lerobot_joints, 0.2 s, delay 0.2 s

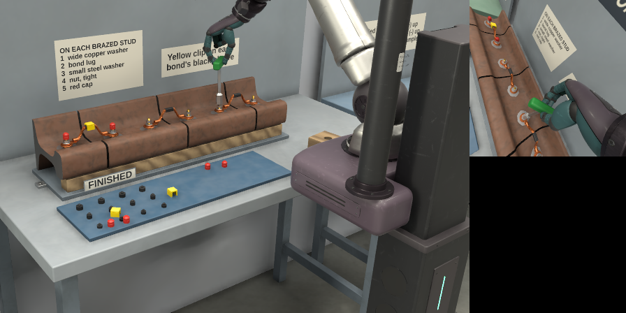R joints -1 43 -25 70 55 57 -78, 684 -48 1050, -1 -2 -100, 79 61 -2, 14, tips 15 33 124, 23 62 125, 7 62 125, -10 43 56, -22 42 51. Torso joints 706. Base. Camera -711 1003 1539, 71 -57 -41, -61 -79 4
{"j1.pos": -1.2, "j2.pos": 43.2, "j3.pos": -24.6, "j4.pos": 69.6, "j5.pos": 54.8, "j6.pos": 57.1, "j7.pos": -77.8, "grip.pos": 15, "thumb_x.pos": 14.6, "thumb_y.pos": 33.1, "thumb_z.pos": 123.7, "index_x.pos": 23.5, "index_y.pos": 61.7, "index_z.pos": 125.0, "middle_x.pos": 7.2, "middle_y.pos": 62.5, "middle_z.pos": 124.6, "ring_x.pos": -9.9, "ring_y.pos": 42.7, "ring_z.pos": 55.8, "little_x.pos": -21.8, "little_y.pos": 41.7, "little_z.pos": 51.1, "t1.pos": 706.1, "forward.pos": 0.0, "left.pos": 0.0, "turn_left.pos": 0.0}

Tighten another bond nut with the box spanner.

{"j1.pos": -4.0, "j2.pos": 41.3, "j3.pos": -26.1, "j4.pos": 75.3, "j5.pos": 56.0, "j6.pos": 48.2, "j7.pos": -70.4, "grip.pos": 0, "thumb_x.pos": 18.6, "thumb_y.pos": 62.1, "thumb_z.pos": 111.7, "index_x.pos": 21.5, "index_y.pos": 46.5, "index_z.pos": 118.9, "middle_x.pos": 5.0, "middle_y.pos": 47.8, "middle_z.pos": 117.9, "ring_x.pos": -10.1, "ring_y.pos": 42.6, "ring_z.pos": 55.8, "little_x.pos": -21.1, "little_y.pos": 40.9, "little_z.pos": 51.7, "t1.pos": 706.2, "forward.pos": -0.2, "left.pos": 0.0, "turn_left.pos": 0.0}
